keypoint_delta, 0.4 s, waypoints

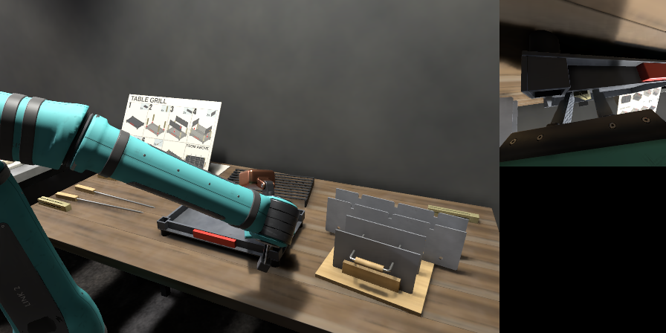R 29 503 763, -5 61 79, -100 1 -6, 34. Base. Camera 546, -1 39 92, 100 2 0

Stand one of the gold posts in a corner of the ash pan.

R500500500466501496534501501 B500500500
